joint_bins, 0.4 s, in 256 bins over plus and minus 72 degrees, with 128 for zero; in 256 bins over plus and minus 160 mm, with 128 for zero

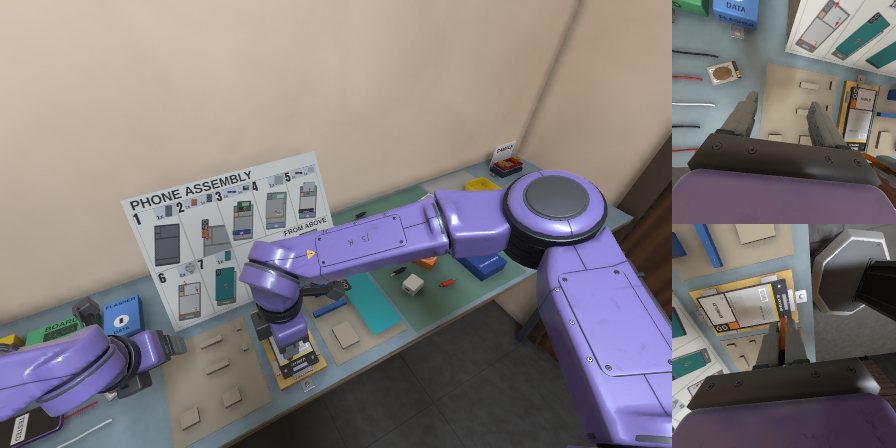R joints 106 18 69 103 78 85 131, 428 1 905, 0 0 -100, -97 -25 0, 11. L joints 141 55 26 137 47 57 85, 456 224 909, 49 -3 -87, 22 -96 15, 70. Torso joints 726. Base. Camera 132 -19 1449, 73 -17 -66, -22 -97 0

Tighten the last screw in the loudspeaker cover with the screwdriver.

130 129 125 129 131 126 67 0 128 128 128 128 128 128 128 189 128 128 128 128
